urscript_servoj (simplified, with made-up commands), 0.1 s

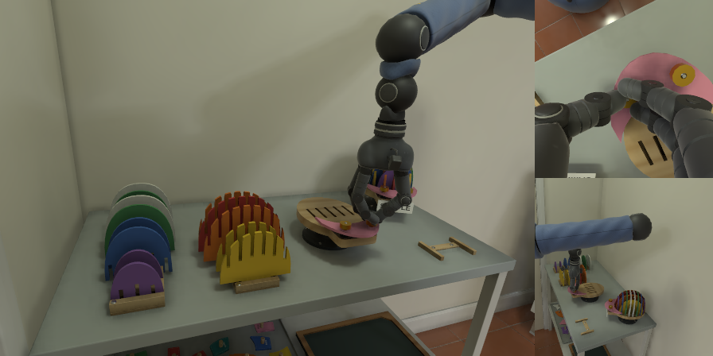R joints 108 46 -120 138 -70 -4 146, 510 -225 921, 0 0 -100, 85 53 0, 0, tips 0 -9 171, 15 3 173, -15 18 178. Torso joints 715. Camera 266 432 1216, 62 -72 -32, -75 -66 5
servoj([1.8932, 0.8042, -2.1012, 2.4056, -1.2160, -0.0664, 2.5435])
rq_move(255)
set_thumb([0.000, -0.009, 0.171])
set_index([0.015, 0.003, 0.173])
set_middle([-0.015, 0.018, 0.178])
set_torso([0.715])

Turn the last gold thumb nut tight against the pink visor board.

servoj([1.8915, 0.8079, -2.0996, 2.4054, -1.2169, -0.0665, 2.3809])
set_thumb([0.000, -0.009, 0.172])
set_index([0.015, 0.009, 0.175])
set_middle([-0.015, 0.006, 0.174])
